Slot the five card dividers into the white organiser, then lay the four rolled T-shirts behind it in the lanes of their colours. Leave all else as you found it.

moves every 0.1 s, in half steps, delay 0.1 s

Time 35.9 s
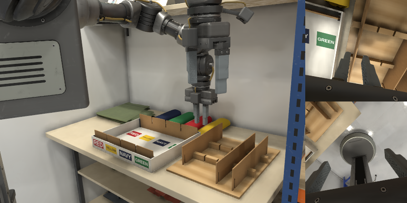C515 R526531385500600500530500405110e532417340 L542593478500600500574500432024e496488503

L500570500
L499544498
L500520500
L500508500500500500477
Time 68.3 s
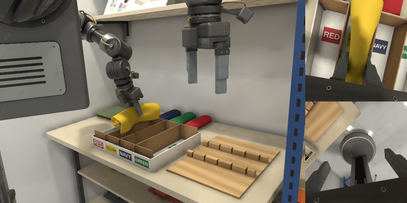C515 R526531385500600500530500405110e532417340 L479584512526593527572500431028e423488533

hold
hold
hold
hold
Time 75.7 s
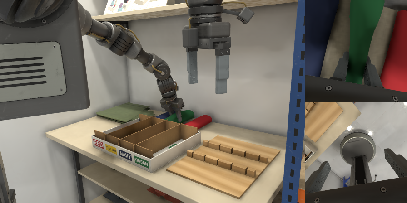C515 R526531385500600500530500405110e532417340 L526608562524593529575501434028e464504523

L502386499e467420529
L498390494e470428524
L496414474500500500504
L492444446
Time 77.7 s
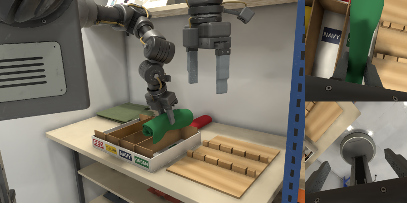C515 R526531385500600500530500405110e532417340 L511584482525593527573500431028e485488514

L499500498499502498500
hold
hold
hold
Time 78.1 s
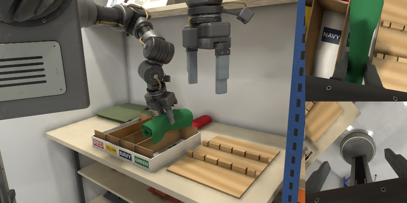C515 R526531385500600500530500405110e532417340 L511584482526593527572500431028e484488514

hold
hold
hold
hold
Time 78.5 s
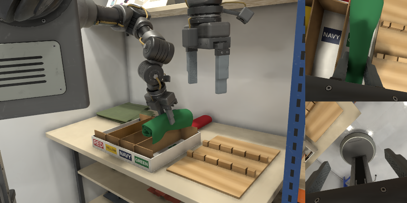C515 R526531385500600500530500405110e532417340 L511584482526593527572500431028e484488514

hold
hold
hold
hold
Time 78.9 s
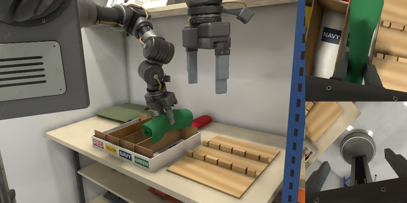C515 R526531385500600500530500405110e532417340 L511584482526593527572500431028e484488514

hold
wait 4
L500508500
L500520500
L500542500
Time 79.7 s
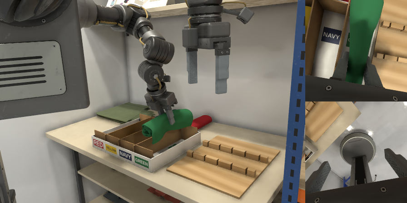C515 R526531385500600500530500405110e532417340 L511586482526593527572500431028e484490514

L499560498
L499574498e492554496
L499578498e492554494
L500578500
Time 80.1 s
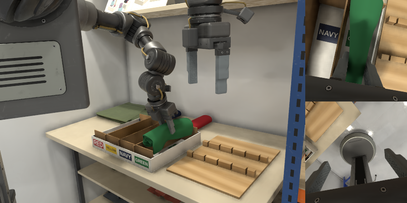C515 R526531385500600500530500405110e532418340 L511600482526593527572500431028e483500513

L498570501
L498554501
L497532499500500500514
L499514498
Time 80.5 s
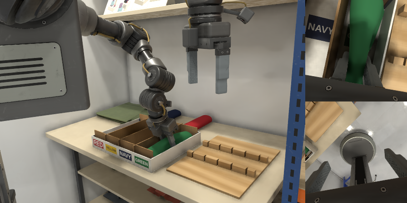C515 R526531385500600500530500405110e532418339 L511611482526593527572500431028e481508512

L501506497
hold
hold
hold
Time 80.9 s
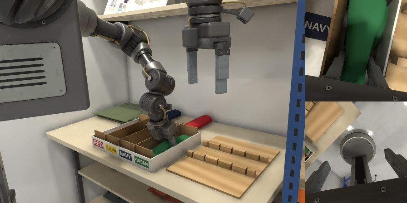C515 R526531385500600500530500405110e532418340 L511612482526593527572500431042e481508512

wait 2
L500486500
L500468500
L500438500
L500416500500500500507e511442509
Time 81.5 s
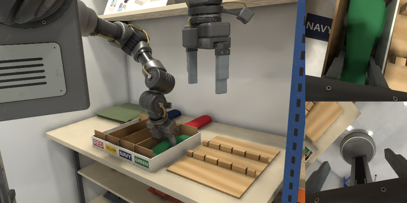C515 R526531385500600500530500405110e532418340 L511608482526593527572500431042e481505513

L501414502e513436507
L504432507500500500521e505446509
L515462535e474466525
L528486569500500500515e449474537
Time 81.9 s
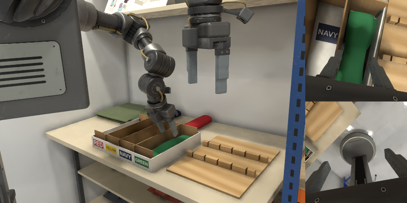C515 R526531385500600500530500405110e532418340 L511593482526593527572500431063e481494516

L541498605500498500500e431480542
L548502621500498500508
L553500630
L555498629
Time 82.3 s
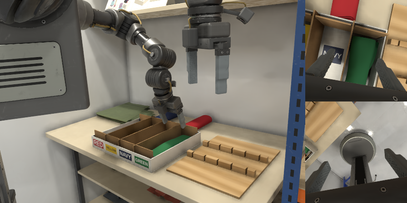C515 R526531385500600500530500405110e532418340 L519593503525593527573500432084e468491523

L554496626
L550498619500498500500
L537500591
L524500555
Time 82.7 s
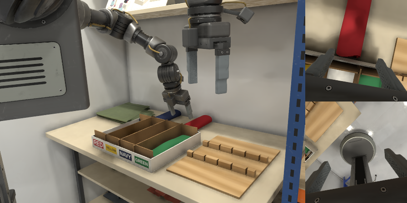C515 R526531385500600500530500405110e532417340 L530592527525593527573500432084e465491525

L512500524e504496499
L504498507e506494498
hold
hold
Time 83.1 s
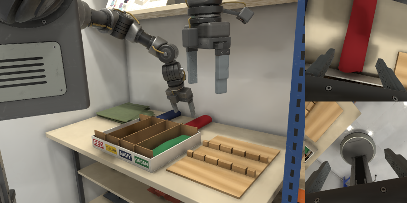C515 R526531385500600500530500405110e532418340 L532592532525593527573500432084e466490525

hold
L507500508
L517502520
L538516541
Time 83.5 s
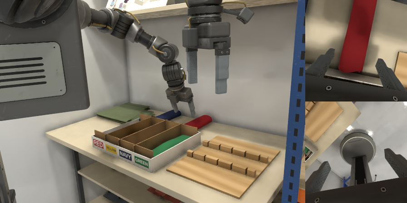C515 R526531385500600500530500405110e532418340 L533592533525593527573500432084e467490524

L553534557
L554556559
L545570549
L523578528
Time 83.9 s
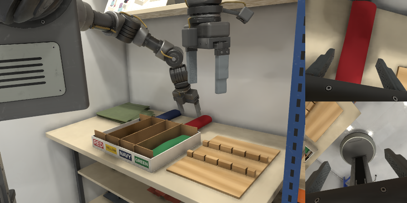C515 R526531385500600500530500405110e532417340 L542600543525593527573500432084e477499517

L510574512
L500556500
L499534498501502497460
L500516500501500497460
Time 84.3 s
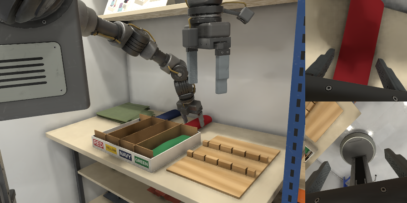C515 R526531385500600500530500405110e532417340 L545613546525593527573500432084e481509511

L498508501502500499460
L500500500500500500460
L500498500500500500490
L500498500500500500490
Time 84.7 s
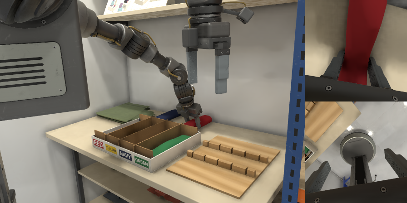C515 R526531385500600500530500405110e532417340 L545614546526593527573500432033e481509511

L498500501500500500490
L497502499
L499498498
L499490498
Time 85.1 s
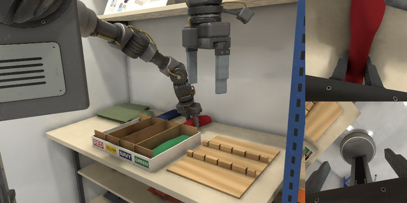C515 R526531385500600500530500405110e532418340 L544613546526592528573500432029e481509512

L500476500500500500493
L500448500
L500418500500500500500
L500398500e479420532
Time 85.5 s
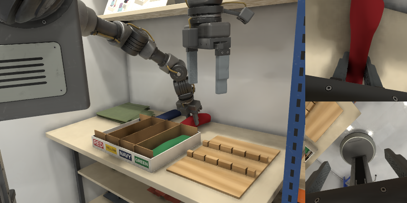C515 R526531385500600500530500405110e532418340 L545607546526592528573500432027e478502516

L497396499
L490410495
L475428493
L441458485
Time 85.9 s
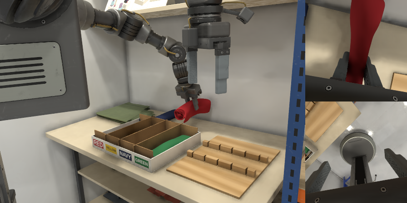C515 R526531385500600500530500405110e532418340 L543588545526592528573500432027e473488522

L405482477
L380496470
L373498468
L370500465498502501500e384490530
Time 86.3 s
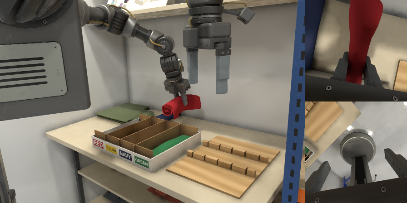C515 R526531385500600500530500405110e532418340 L525584541526592528573500432027e453485530

L372500465e385492521
L372500465e383494515
L370502467
L373500468
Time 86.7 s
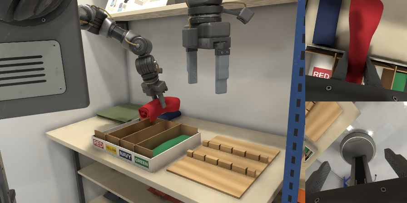C515 R526532385500600500530500405110e532418339 L499584535526593527573500431027e430484533

L370500467
L372500467
L381500468500502500500
L413498477
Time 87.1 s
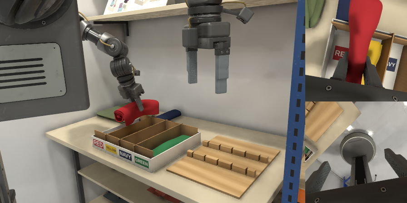C515 R526531385500600500530500405110e532418339 L474584529526593527573500431027e404486530

L447498485
L479500494
hold
hold
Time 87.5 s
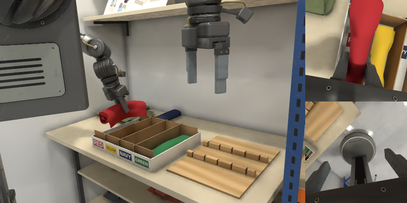C515 R525531385500600500530500405110e532418339 L464584526526593527572500431027e396486528

hold
hold
hold
L500498500
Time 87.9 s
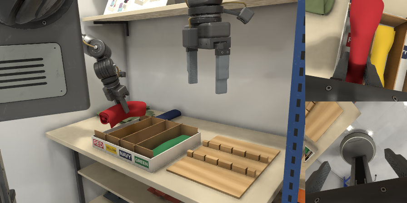C515 R526531385500600500530500405110e532418339 L464584526526593527572500431027e396486528

hold
hold
hold
hold
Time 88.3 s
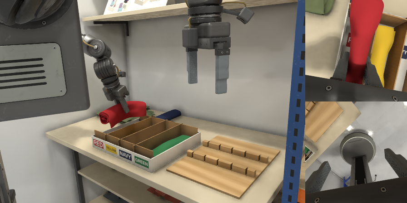C515 R526531385500600500530500405110e532418339 L464584526526593527572500431027e396486528

hold
hold
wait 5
L499508498
L499520498
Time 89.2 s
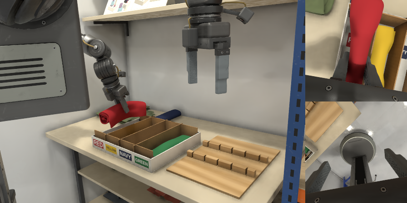C515 R526531385500600500530500405110e532418339 L464584526526593527572500431027e396486528

L500542500
L498560501
L498574501
L500578500
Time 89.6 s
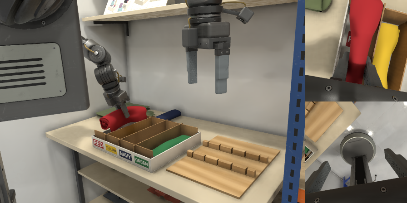C515 R526531385500600500530500405110e532418339 L464594526526593527572500431027e404487530

Re501500502 L500576500e553532509
L499570498e545536505
L497554497e530532501
L501534497499500498515
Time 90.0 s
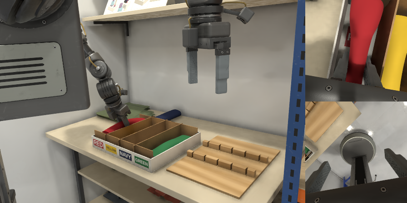C515 R526531385500600500530500405110e532417340 L464610526526593527572500431027e413493532

L500514500
hold
L499500498
hold
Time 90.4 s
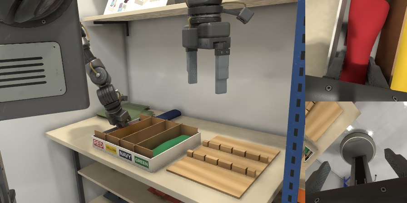C515 R526531385500600500530500405110e532417340 L464612526526593527572500431042e414495532

hold
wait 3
L500488500
L500472500
L500442500
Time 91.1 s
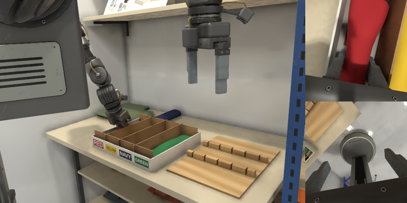C515 R526531385500600500530500405110e532417340 L464609526526593527572500431042e413493532

L500418500500500500504
L500414500
L504430505501500502517
L520460525
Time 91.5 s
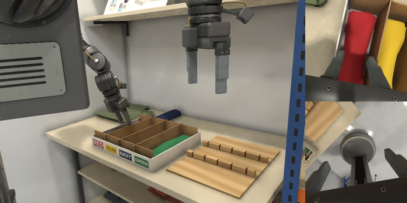C515 R525531385500600500530500405110e532417340 L464594527526593527572500431059e403486530

L543484550500500500512
L564498577
L578500595500498500508
L587500603
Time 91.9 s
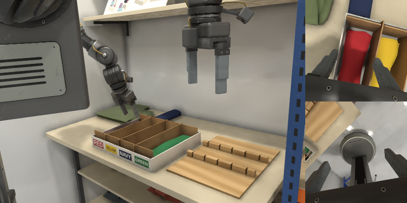C515 R526531385500600500530500405110e532417340 L475592540526593527572500431079e409487531

L587500603
L584498602500498500500e586512509
L578498597
L561496573
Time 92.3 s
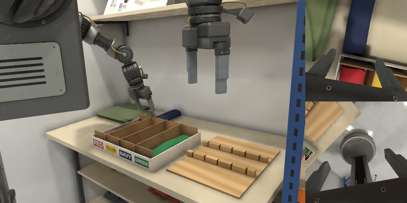C515 R526531385500600500530500405110e532417340 L492592560526593527573499432079e425490533

L536500543
L516498518
hold
L498498501
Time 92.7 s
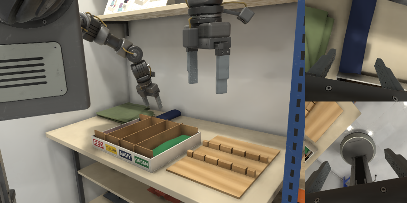C515 R526531385500600500530500405110e532417340 L497592566526593527573500432079e431491533

hold
hold
L506500506
L516502518
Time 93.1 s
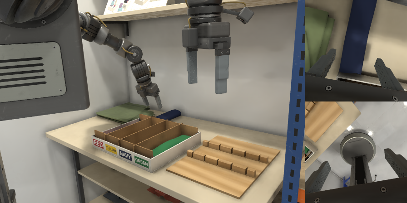C515 R526531385500600500530500405110e532418340 L497592566525593527573500432079e431491533

L534516542500498500500
L548536558
L549558558
L540572546502498499500
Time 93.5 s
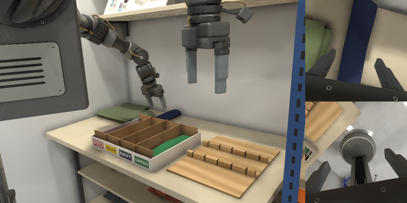C515 R526531385500600500530500405110e532417340 L505598576525593527574499433079e444497530

L521578527
L507574510
L498556501
L497534499500500500460
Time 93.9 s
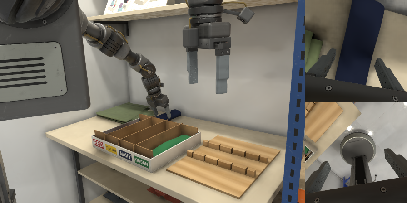C515 R526531385500600500530500405110e532417340 L508612579525593528574500433079e455509525

L499514498500500500460
L500506500501500502460
L500500500503500501460
L500498500500500500490
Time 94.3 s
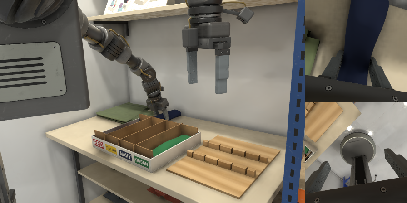C515 R526531385500600500530500405110e532417340 L508614579525593528574500433037e456511524

L497498499500500500490
L498500501500500500490
L500500500500500500490
L500496500500500500490
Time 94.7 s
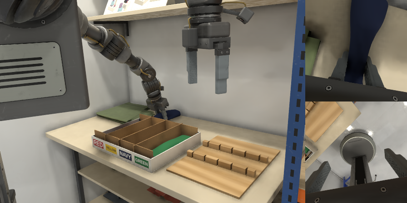C515 R526531385500600500530500405110e532418340 L508614579525593528574500433029e456511524

L500486500
L500474500500500500490
L500444500
L500416500
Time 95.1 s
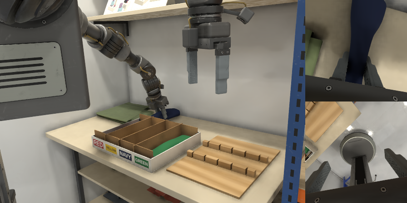C515 R526531385500600500530500405110e532418340 L508609579525593528574500433029e453506526

L500396500
L499396496
L500408487
L495430472
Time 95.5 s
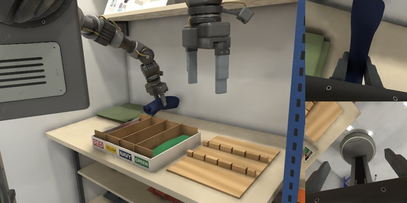C515 R526531385500600500530500405110e532418340 L508589578525593528574500433029e445494531

L491460438e453468510
L484482402e452476509
L483496378500502500500
L480498368
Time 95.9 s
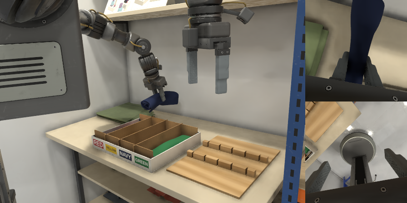C515 R526531385500600500530500405110e532417340 L505584562525593529574501433029e435488533

L481500366
L481500366498502501500
L481502366
L482500367498502501500e521502500
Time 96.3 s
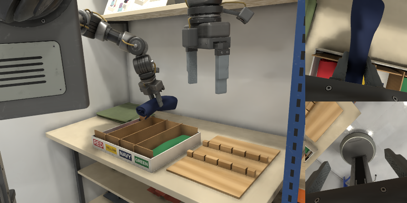C515 R526531385500600500530500405110e532417340 L501584536525592529574501432029e432489533

L483500365498502501500e539506498
L481500366498502501500e557510495
L482502367498502501500e575516491
L483500378e593516483
